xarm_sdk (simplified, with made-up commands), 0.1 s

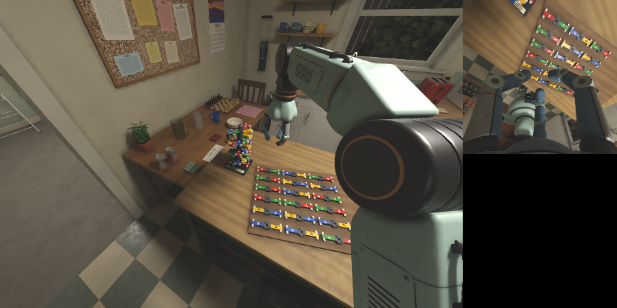R 543 180 1230, 0 -1 -100, -2 -100 1, 33, tips 0 -25 147, 21 12 147, -21 12 147. Base. Head 14 41. Camera 54 230 1563, 73 18 -66, 23 -97 0
arm.set_servo_cartesian([543.3, 180.2, 1230.0, 179.4, -0.2, -1.0])
arm.set_gripper_position(200)
arm.move_thumb(0.0, -25.2, 146.5)
arm.move_index(21.3, 12.1, 146.7)
arm.move_middle(-21.3, 12.2, 146.7)
base.move(0.0, 0.0, 0.0)
head.move(13.5, 41.5)

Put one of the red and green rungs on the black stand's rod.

arm.set_servo_cartesian([541.4, 180.0, 1231.0, 179.6, -0.3, -1.0])
arm.set_gripper_position(202)
arm.move_thumb(0.0, -25.9, 146.2)
arm.move_index(21.5, 12.3, 146.8)
arm.move_middle(-21.6, 12.5, 146.8)
base.move(9.9, 4.4, 1.8)
